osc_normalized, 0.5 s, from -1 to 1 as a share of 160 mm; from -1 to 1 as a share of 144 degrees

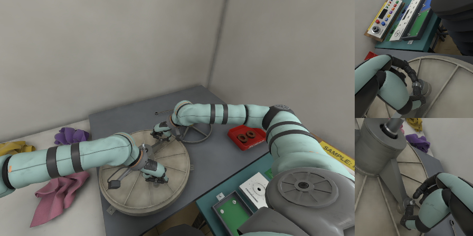R 477 -191 68, 0 0 -100, 72 70 0, 11, tips 15 23 91, 15 56 91, 6 37 62. L 319 -101 67, 1 1 -100, 48 88 1, 2, tips 15 -27 90, 18 -47 92, 5 -36 54. Base. Head -30 38. Camera 115 -45 562, 62 -39 -68, -49 -87 4

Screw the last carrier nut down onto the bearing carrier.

[0.003, -0.002, -0.002, 0.000, 0.000, 0.000, 0.73, 0.000, 0.000, 0.000, 0.000, 0.000, 0.000, 0.000, 0.000, 0.000, -0.007, -0.003, 0.002, -0.003, 0.002, -0.160, 0.85, -0.014, 0.067, 0.024, 0.004, -0.074, 0.030, 0.000, 0.000, 0.000, 0.000, 0.000, 0.000, 0.000, 0.000]
